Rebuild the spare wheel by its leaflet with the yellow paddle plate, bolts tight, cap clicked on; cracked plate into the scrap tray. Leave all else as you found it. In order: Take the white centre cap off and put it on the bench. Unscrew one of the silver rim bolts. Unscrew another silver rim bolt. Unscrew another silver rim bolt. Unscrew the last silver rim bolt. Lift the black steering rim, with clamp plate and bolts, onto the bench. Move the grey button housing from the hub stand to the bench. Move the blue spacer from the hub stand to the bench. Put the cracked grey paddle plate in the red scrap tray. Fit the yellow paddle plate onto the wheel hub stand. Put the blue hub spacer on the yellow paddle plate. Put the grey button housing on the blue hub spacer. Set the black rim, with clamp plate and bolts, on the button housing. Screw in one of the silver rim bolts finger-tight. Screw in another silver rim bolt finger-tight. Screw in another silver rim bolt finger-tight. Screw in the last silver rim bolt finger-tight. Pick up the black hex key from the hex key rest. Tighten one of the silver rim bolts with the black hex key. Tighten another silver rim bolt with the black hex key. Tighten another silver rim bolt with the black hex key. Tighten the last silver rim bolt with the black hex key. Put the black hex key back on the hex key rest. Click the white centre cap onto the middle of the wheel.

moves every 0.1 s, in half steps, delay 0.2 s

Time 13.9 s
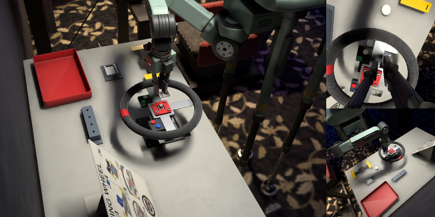C546 R509711479499600501586500551013e497661567

R505500490
R500500500
hold
hold
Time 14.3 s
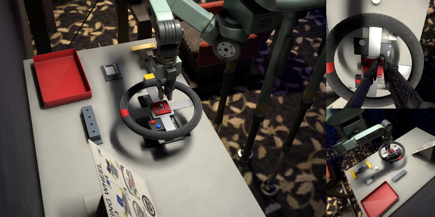C546 R511711475500600500591500542013e497659564

R500518500
R499534499
R499526499
hold
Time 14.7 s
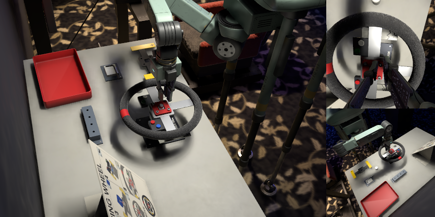C546 R511715475500600500591500542013e496660564

R501504501
hold
hold
R500500500
R500498500
